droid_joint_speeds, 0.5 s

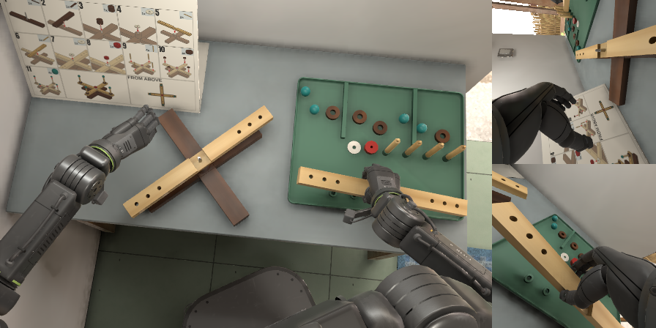R joints -49 41 6 130 -2 -56 67, 274 -359 99, 2 3 -100, 86 -51 0, 30, tips 14 17 104, 18 60 105, 3 60 105, -11 60 103, -23 56 92. L joints 54 37 -80 91 57 -21 -56, 578 48 178, 72 -8 -69, 11 99 0, 62, tips 13 -2 104, 18 -76 106, 3 -76 105, -10 -77 102, -24 -78 90. Torso joints 855. Base. Camera 186 -37 1130, 23 -10 -97, -40 -92 0

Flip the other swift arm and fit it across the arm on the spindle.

[-0.13, 0.15, 0.35, 0.30, 0.34, -0.20, 0.02, 0.81, 0.000, 0.000, 0.000, 0.000, 0.000, 0.000, 0.000, 0.000, 0.000, 0.000, 0.000, 0.000, 0.000, 0.000, 0.000, 0.04, -0.14, 0.11, -0.12, 0.20, -0.27, 0.34, 0.24, 0.000, 0.000, 0.000, 0.000, 0.000, 0.000, 0.000, 0.000, 0.000, 0.000, 0.000, 0.000, 0.000, 0.000, 0.000, 0.000, 0.000, 0.000, 0.000]
